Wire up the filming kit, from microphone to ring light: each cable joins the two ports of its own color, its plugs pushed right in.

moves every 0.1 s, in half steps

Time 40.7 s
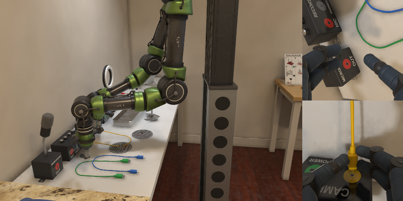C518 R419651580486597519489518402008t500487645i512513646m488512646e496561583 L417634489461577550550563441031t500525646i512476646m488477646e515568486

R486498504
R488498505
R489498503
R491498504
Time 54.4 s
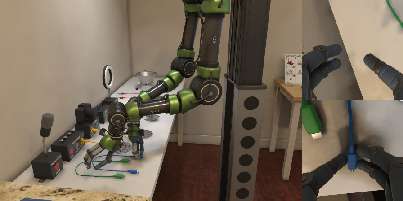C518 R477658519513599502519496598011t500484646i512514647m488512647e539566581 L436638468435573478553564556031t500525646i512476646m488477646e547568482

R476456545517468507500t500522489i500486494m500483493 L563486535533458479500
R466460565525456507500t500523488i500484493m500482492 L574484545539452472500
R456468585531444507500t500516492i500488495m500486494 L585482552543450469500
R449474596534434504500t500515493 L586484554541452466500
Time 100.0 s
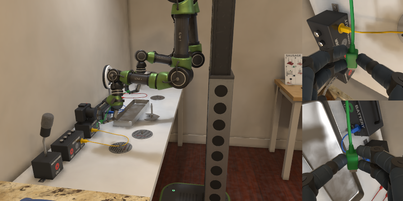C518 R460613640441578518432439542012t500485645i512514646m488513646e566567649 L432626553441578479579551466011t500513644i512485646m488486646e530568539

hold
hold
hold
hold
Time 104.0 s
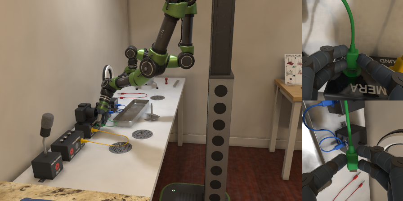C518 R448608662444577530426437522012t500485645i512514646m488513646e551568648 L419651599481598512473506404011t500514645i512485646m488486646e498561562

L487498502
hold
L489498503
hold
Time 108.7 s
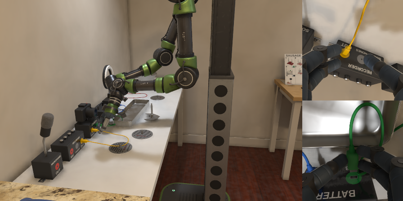C518 R433649631486599500482497402011t500486645i512514646m488514646e515560637 L429635547448585504512512401031t500524645i512476646m488476647e537568537

hold
hold
Ri500489496m500489496
Rt500516493i500487495m500487495
R493504502t500519491i500485494m500485494
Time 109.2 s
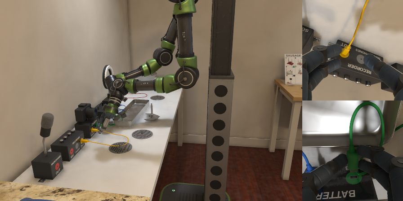C518 R433649631485599500482497402011t500486645i512514646m488514646e515560637 L429635546448585504512512401031t500524645i512476646m488476647e537568537

R486508506498500499500
R479510506496500499500
R477512508496498499500t500522489i500483493m500483492
R479508506t500519491i500485494m500485494
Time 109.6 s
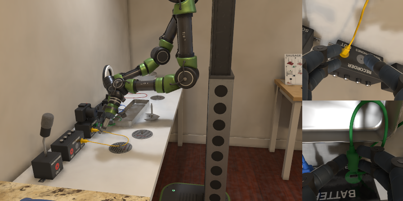C518 R430651632486599498482496402011t500486645i512514646m488514646e511558636 L429635546448585504512512401031t500524645i512476646m488476647e537568537

R484504506
R488502505498500499500
R489500503
R489498503
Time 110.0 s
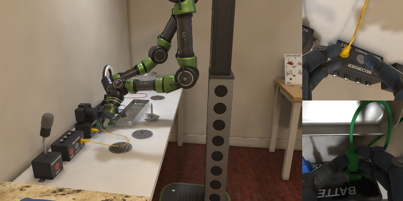C518 R427651633487599497483495402011t500486645i512514646m488514646e507557636 L429635546448585504512512401031t500524645i512476646m488476647e537568537

R487498502
R489498503
R489498503
Rt500521489i500483492m500482492
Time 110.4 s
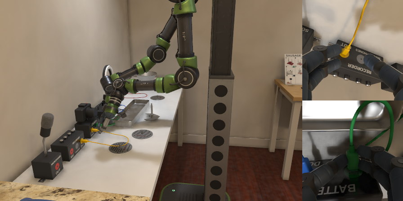C518 R426651633487599497483495402011t500486645i512514646m488514646e505555636 L430635546448585504512512401031t500524645i512476646m488476647e537568537

R491498502t500524487i500481491m500480491
Rt500526486i500478490m500478490
hold
hold
R482496503t500529483i500475488m500475488
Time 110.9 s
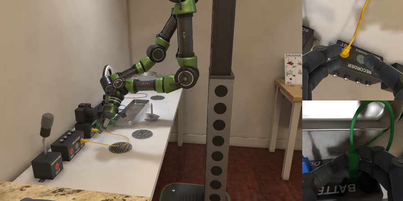C518 R426651633487599497483495402010t500487644i512514646m488514646e504555636 L430635546448585504512512401031t500524645i512476646m488476647e537568537

R473494507t500535477i500470484m500470484
R467492507t500536475i500469483m500469483
R462492508
R463492506
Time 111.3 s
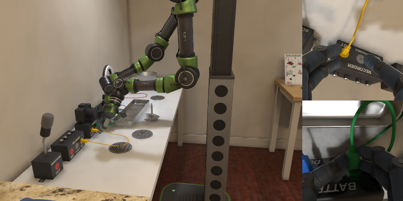C518 R425651634489599497483495402010t500487644i512515646m488514646e501553635 L430635546448585504512512401031t500524645i512476646m488476647e537568537

R467492505
R483496501
R498498499
R501498498
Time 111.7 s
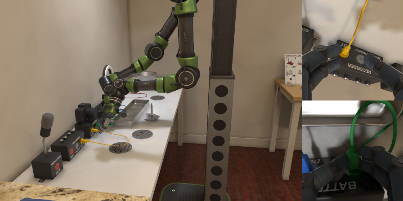C518 R425651634488599497483495402010t500487644i512515646m488514646e501553636 L430635546447585504512512401031t500524645i512476646m488476647e537568537

hold
hold
hold
hold
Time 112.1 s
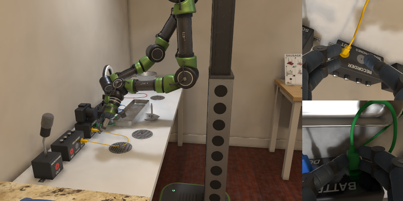C518 R425651634487599497483495402010t500487644i512514646m488514646e503554636 L429635547448585504512512401031t500524645i512476646m488476647e537568537

R483494501
R472492504
R460492507
R454490507
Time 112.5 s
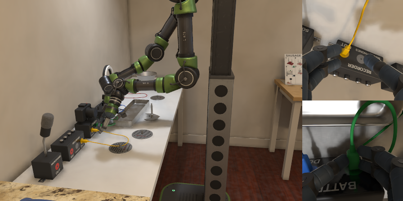C518 R425651634488599497483495402010t500487644i512515646m488514646e501553635 L430635546448585504512512401031t500524645i512476646m488476647e537568537

R454490507
hold
hold
R461492505
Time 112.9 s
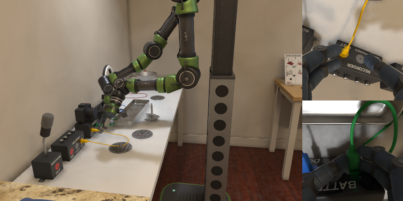C518 R424651634490599497483495402010t500487644i512515646m488514646e498551635 L431634546447585504512512401031t500524645i512476646m488476647e537568537

R481494501
R499498498
R503498497
hold
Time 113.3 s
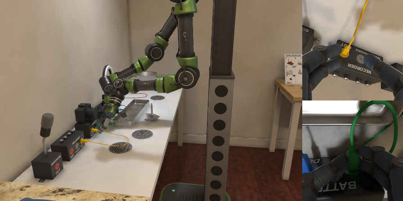C518 R425651634488599497483495402010t500487644i512514646m488514646e502554636 L430635547448585504512512401031t500524645i512476646m488476647e537568537

hold
hold
hold
hold
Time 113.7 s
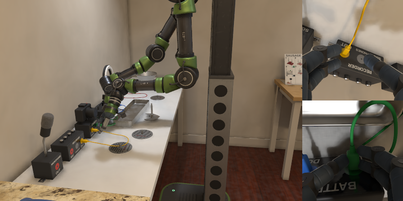C518 R425651634487599497483495402010t500487644i512514646m488514646e503554636 L429635547448585504512512401031t500524645i512476646m488476647e537568537

R500498500t500535476
Rt500526485i500478489m500478489
Rt500506497i500495497m500495497
R502498499t500490501i500508500m500508500
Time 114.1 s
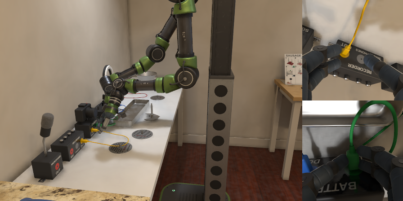C518 R425651634487599497483495402011t500486644i512514646m488514646e504555636 L429635547448585504512512401031t500524645i512476646m488476647e537568537

R506494500t500488502i500510501m500510500 L501494502
R512486501t500488502i500511502m500511501 L501488504499502502500
R526470512503502503500i500506501m500511501 L501476511501504504500
R542454527506504502500t500498500i500502500m500508501 L502464515501508504500
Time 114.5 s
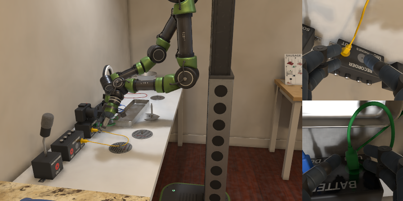C518 R426650634487599497483495402032t500474646i512524647m488523646e507556636 L429634547447585504512512401031t500524645i512476646m488476647e538568536

R555438560512508503500t500501500i500499500 L503452520500510506500
R567428592515512504500m500499500 L504446522500512506500
R568426622517518505500m500497500 L504446522500510506500
R568428637521522506500m500496500 L504448522500510506500
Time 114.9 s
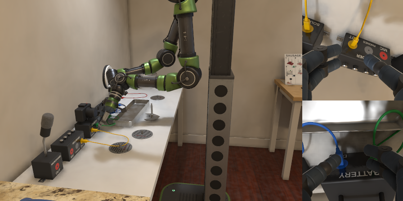C518 R435640645484599505478501403033t500475646i512524647m488526647e522563642 L429626550445583507506512401031t500524645i512476646m488476647e540568535

R566434646524524505500 L505454520500508506500
R565438648526524503500 L506458516499508504500
R567442649527526502500 L506462514499508504500
R569444647529528502500 L505464512499508504500
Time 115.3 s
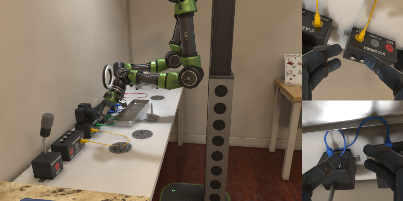C518 R443631665483597516467510406031t500475646i512523647m488524647e533567646 L430620553443582509502512401031t500524645i512476646m488476647e542567534

R574446647529528500500 L505468512501506504500
R579448644529528500500 L505468512501506504500
R584448641530528498500 L507470510501506504500
R587448638530530496500 L507470510
